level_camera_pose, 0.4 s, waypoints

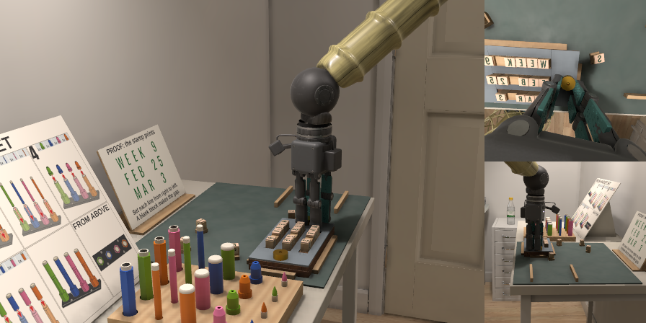R 123 407 1059, 0 100 0, 57 0 82, 23. Camera 1236, -1 27 96, 100 3 0
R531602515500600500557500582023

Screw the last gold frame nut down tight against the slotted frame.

R531602516500600500523500597030
